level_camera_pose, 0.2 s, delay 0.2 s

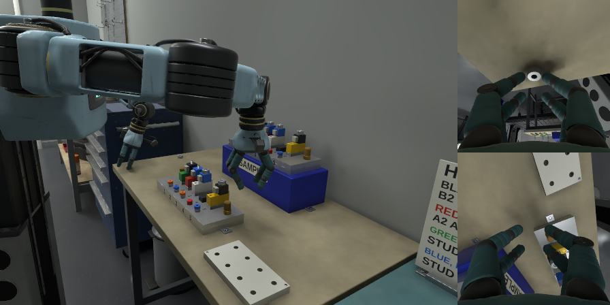R 58 297 717, 0 100 0, -99 0 -17, 32, tips 19 -24 131, 19 24 131, -19 24 131, -19 -23 131. L -392 412 1143, -37 93 -9, 24 0 -97, 24, tips 18 20 131, 19 -21 131, -19 -21 131, -19 21 131. Base. Camera 1288, 1 30 95, 100 -2 0
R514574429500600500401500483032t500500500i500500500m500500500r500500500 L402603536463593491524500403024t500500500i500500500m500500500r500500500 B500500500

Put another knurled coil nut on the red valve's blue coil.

Rm500500499r500500499 L402604536464593491524500403003t500494499i500508498m500506498r500494498
